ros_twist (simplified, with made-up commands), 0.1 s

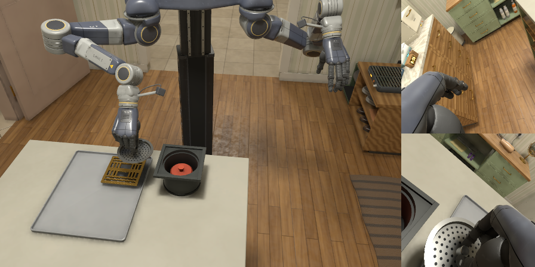R 469 -270 147, 1 0 -100, 98 -22 1, 4, tips 15 33 125, 16 59 126, 7 45 63, -10 42 56, -22 41 51. L 354 398 280, 0 0 -100, -100 0 0, 96, tips 15 12 123, 21 -106 124, 4 -106 125, -13 -107 122, -28 -104 102. Base. Camera 1313 -158 904, -76 9 -65, 13 99 -1

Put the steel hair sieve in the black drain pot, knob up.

right_twist: {linear: {x: 0.058, y: 0.235, z: 0.046}, angular: {x: 0.00, y: 0.00, z: 0.00}}
right_gripper: {position: 0.000}
right_thumb: {thumb_x: 0.000, thumb_y: 0.000, thumb_z: 0.000}
right_index: {index_x: 0.000, index_y: 0.000, index_z: 0.000}
right_middle: {middle_x: 0.000, middle_y: 0.000, middle_z: 0.000}
right_ring: {ring_x: 0.000, ring_y: 0.000, ring_z: 0.000}
right_little: {little_x: 0.000, little_y: 0.000, little_z: 0.000}
left_twist: {linear: {x: 0.000, y: 0.000, z: 0.000}, angular: {x: 0.00, y: 0.00, z: 0.00}}
left_gripper: {position: 0.096}
left_thumb: {thumb_x: 0.000, thumb_y: 0.000, thumb_z: 0.000}
left_index: {index_x: 0.000, index_y: 0.000, index_z: 0.000}
left_middle: {middle_x: 0.000, middle_y: 0.000, middle_z: 0.000}
left_ring: {ring_x: 0.000, ring_y: 0.000, ring_z: 0.000}
left_little: {little_x: 0.000, little_y: 0.000, little_z: 0.000}
cmd_vel: {linear: {x: 0.000, y: 0.000}, angular: {z: 0.00}}
